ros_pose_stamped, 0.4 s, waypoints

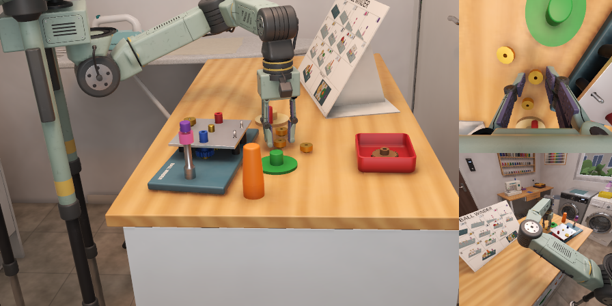R 603 -366 29, 0 0 -100, -99 12 0, 38. Base. Camera 253 -1428 473, 20 90 -40, 97 -24 -6
pose: {position: {x: 0.6029, y: -0.3664, z: 0.0286}, orientation: {x: -0.662, y: 0.749, z: 0.001, w: 0.002}}
gripper: {position: 0.0379}
base: {forward: 0.0000, left: 0.0000, turn_left: 0.000}

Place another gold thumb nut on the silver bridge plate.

pose: {position: {x: 0.6031, y: -0.3661, z: 0.0236}, orientation: {x: -0.660, y: 0.751, z: -0.001, w: 0.001}}
base: {forward: 0.0000, left: -0.0001, turn_left: 0.000}
